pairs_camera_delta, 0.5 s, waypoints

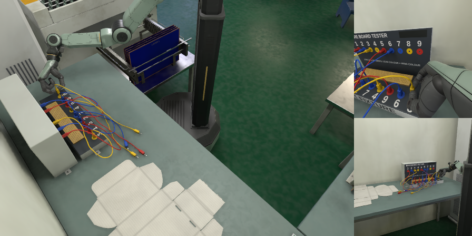R -616 -133 1308, 41 86 30, -74 51 -43, 0, tips 22 43 128, 25 69 131, 8 54 76, -14 52 67. Base. Camera 1761, 0 -63 -78

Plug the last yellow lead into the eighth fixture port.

position x=+0 y=+8 z=+9 thumb thumb_x=+6 thumb_y=+27 thumb_z=-17 index index_x=+6 index_y=-27 index_z=-20 middle middle_x=+0 middle_y=+0 middle_z=+0 ring ring_x=+0 ring_y=+0 ring_z=+0 | base forward=+0 left=+0 turn_left=+0.0
